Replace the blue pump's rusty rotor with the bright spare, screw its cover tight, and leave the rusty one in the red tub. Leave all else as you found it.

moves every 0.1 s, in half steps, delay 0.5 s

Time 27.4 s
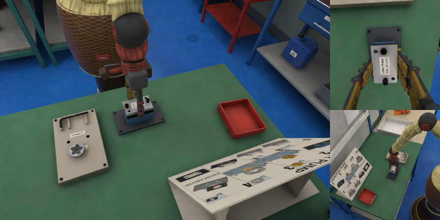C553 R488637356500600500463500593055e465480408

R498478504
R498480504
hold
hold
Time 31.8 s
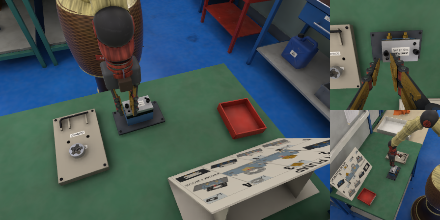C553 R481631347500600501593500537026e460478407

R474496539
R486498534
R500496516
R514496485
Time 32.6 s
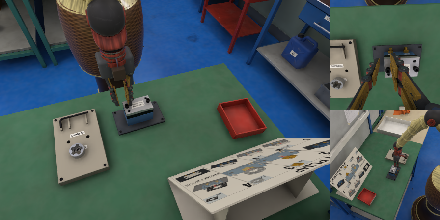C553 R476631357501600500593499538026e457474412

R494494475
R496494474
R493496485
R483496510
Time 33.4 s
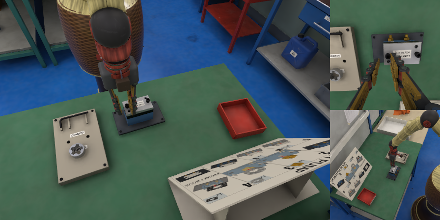C553 R480631348501600502593499537027e459478407

R497496525
R502498508
R505498504
R502498503
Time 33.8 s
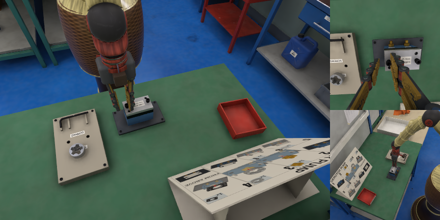C553 R477631353502600500593498537029e457476410

hold
hold
hold
R497492502
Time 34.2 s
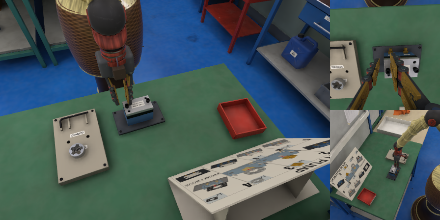C553 R476631357500600500593499537026e458474412

R498486501
R507478500
R518476499
R536478494
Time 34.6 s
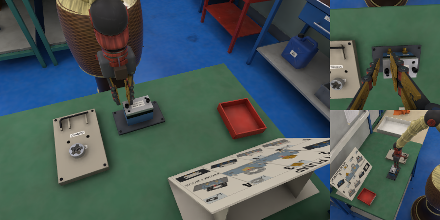C553 R476631358500600500593500537026e458474413

R552486490
R564494487
R566498486
R558502488
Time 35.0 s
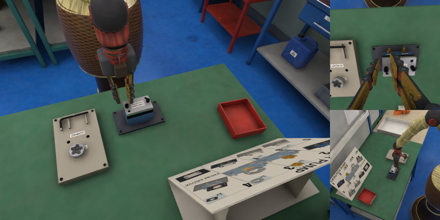C553 R477628358500600500593500537026e458473414

R544506492
R524512497
R510514501
R501512502
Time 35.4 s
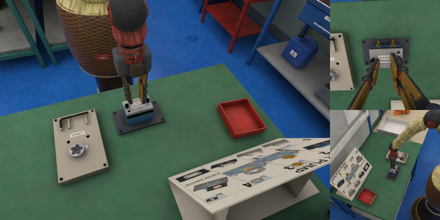C553 R489627355500600501593500537026e463474414

R498508501
R489504504
R478500511
R473496525
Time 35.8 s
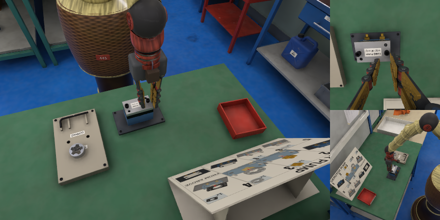C553 R497629353500600501593500537026e468477411

R473496540
R470496546
R473496544
R487498536
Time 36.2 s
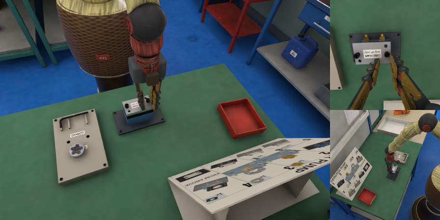C553 R496631354500600500593500537027e468478411

R502498515
R516498484
R524498458
R510496459
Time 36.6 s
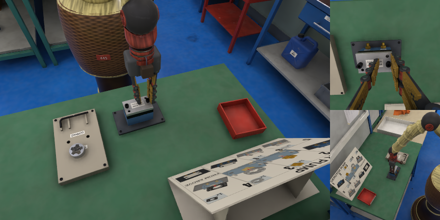C553 R493631361501600500593499537029e466475414

R490496476
R489496481
R497494476
R497496479
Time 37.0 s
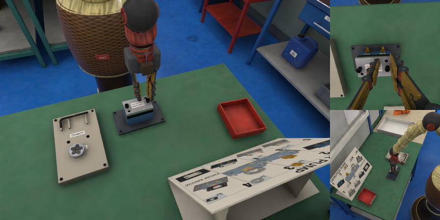C553 R494631361500600500593500537026e467475415

R492496491498500501500
R484496512
R476496533
R468496552
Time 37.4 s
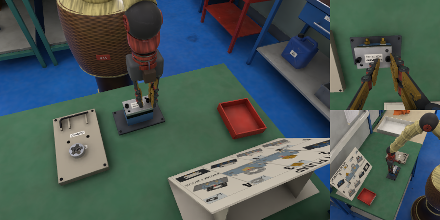C553 R496631355500600501593499537027e468478411

R469496556
R477498551
R489498548
R488498547
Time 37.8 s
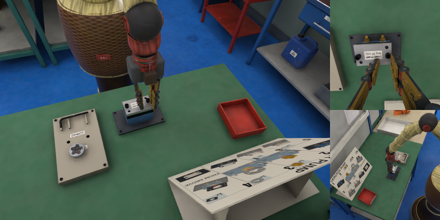C553 R496631356501600500593499536027e467477412

hold
hold
hold
hold
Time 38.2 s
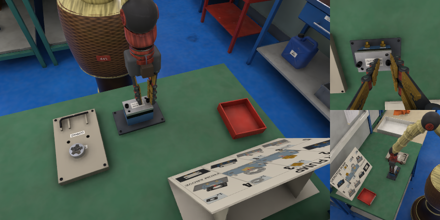C553 R494631359502600497593499536026e465474416

hold
R498496504
R500496504
hold
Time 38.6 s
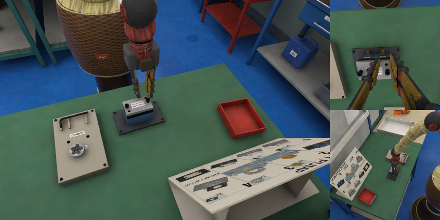C553 R493631365500600500593500537026e466474417

hold
hold
hold
R497488502
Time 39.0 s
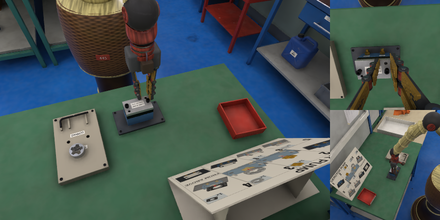C553 R493631364500600500593500537026e467474416

R497480502500498500500
R496472500500488500500
R493470497500474500540
R492476491500454500540
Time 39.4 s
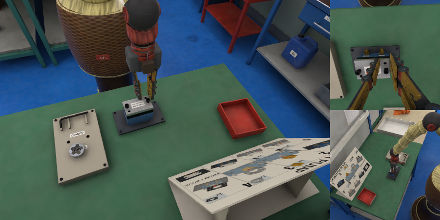C553 R494631364500600500593500537026e467475416

R490488487500436500540
R488496488500426500540
R488498488500422500540
R488496488498420501534
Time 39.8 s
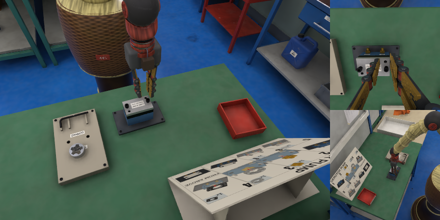C553 R493627364500600500591500542026e466473418

R487496487498420501500
R487496487498422501500
R489496486500422500500
R490500487500424500500
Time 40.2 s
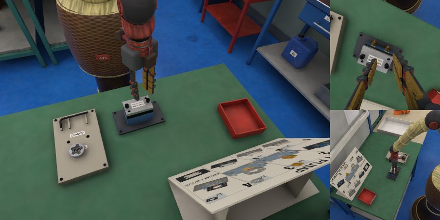C553 R492626361500600501563500578044e464472418

R490506487500430500500
R490522492498448501500
R492536495497466499500
R496546500500484500500
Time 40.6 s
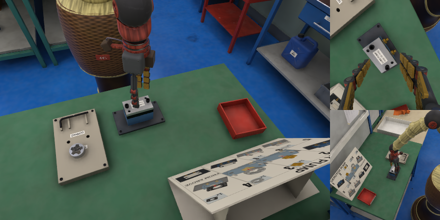C553 R489625358500600500504500600074e463473416

R498542501500496500460
R499530503500500500460
R498516504497500499460
Re511500475
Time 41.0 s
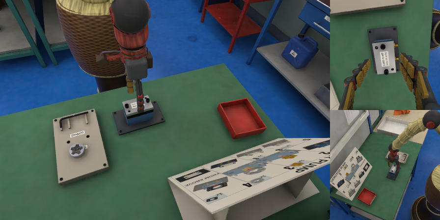C553 R488629356500600500467500594074e463475414

hold
R498496501500500500460
R498498501500500500460
R498498501500500500490
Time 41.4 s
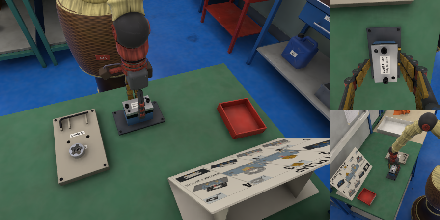C553 R488637356500600501463499593074e465480409

R498498501500500500490
R498498501500500500490
hold
hold
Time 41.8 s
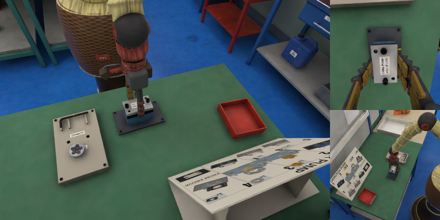C553 R488638356500600500463500593055e466479408

R498492501
R497488502
R497482502
R498478501
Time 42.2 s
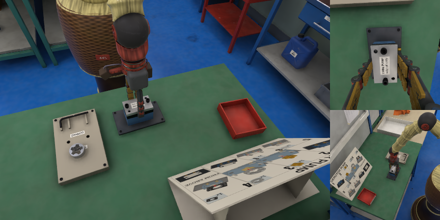C553 R488638356500600500463500593055e466480407

hold
hold
R499486503
R499484503
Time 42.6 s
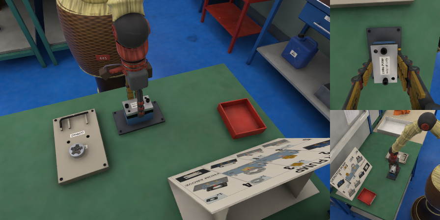C553 R488637356500600500463500593055e466479408

R497486502
R497488502
hold
hold
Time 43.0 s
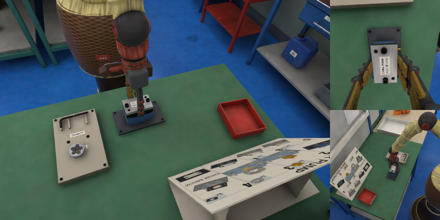C553 R488636356500600500463500593055e465478409

hold
R498490501
R498484501
R498474501
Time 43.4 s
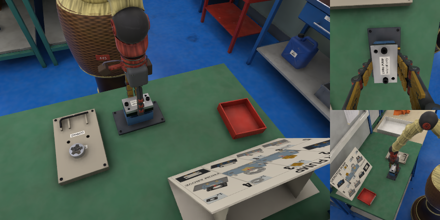C553 R488634356500600500463500593055e465477409

R498468504
R499456503
R501454502
R513456506
R529466513
R555478525
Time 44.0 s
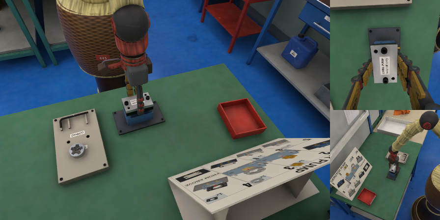C553 R488632356500600500463500593055e464475411

R576488534
R591496539
R596500540
R595504541501500497500
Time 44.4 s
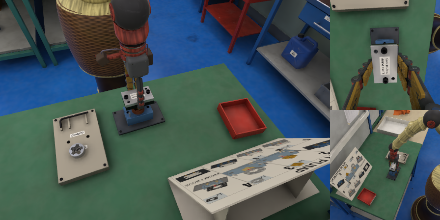C553 R489625356500600500463500593055e463472415

R586512539
R564526529
R539544518
R517564509
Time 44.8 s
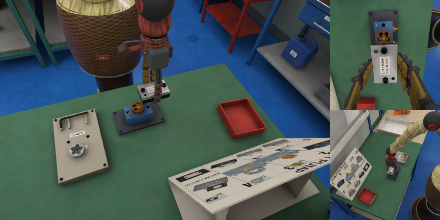C553 R506624363499600500463500593055e473472419

R504574502
R497572502
R497558502
R495538503
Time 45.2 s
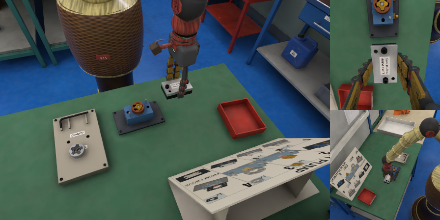C553 R522629370499600500463500593055e482477419

R495522503
R498508501
R498504501
R498498501
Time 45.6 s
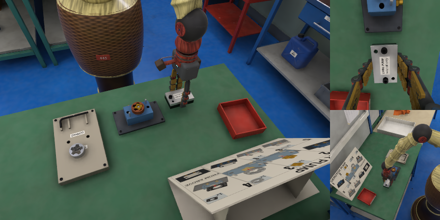C553 R524643370500600500463500593055e487485414

hold
Re511504487
hold
hold
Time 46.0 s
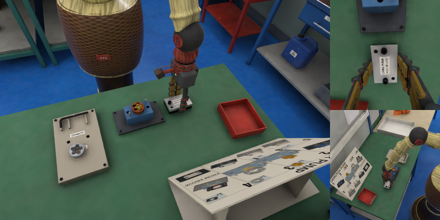C553 R524650370500600500463500593055e489490411

R497498502500500500517
hold
hold
hold
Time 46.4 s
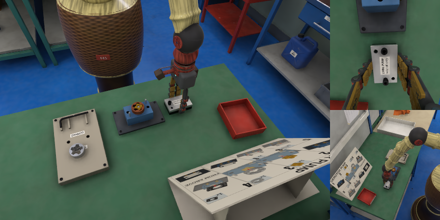C553 R524650370500600500463500593055e490490411

hold
hold
hold
hold
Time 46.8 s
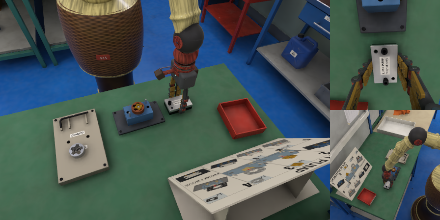C553 R524650370500600500463500593056e490490411

hold
hold
R498496504
hold
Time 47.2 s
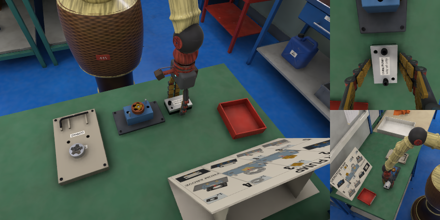C553 R524650370500600500463500593072e490490411

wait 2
R498488501
R497476502
R493456500
R486442497500500500490
R472428489
R453428484
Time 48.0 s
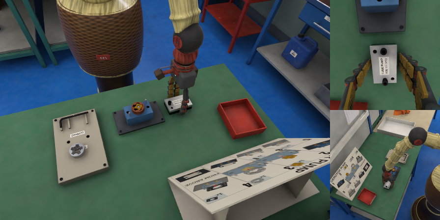C553 R524650370500600500463500593072e490489411

R437436477
R425452473
R415472467
R409490466
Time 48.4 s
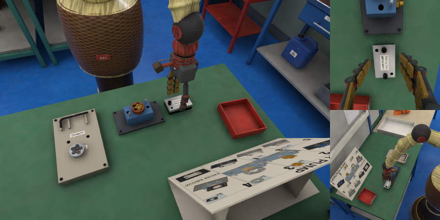C553 R522641370500600500463500593072e487485413

R407502465
R413504468
R434502476
R458500485
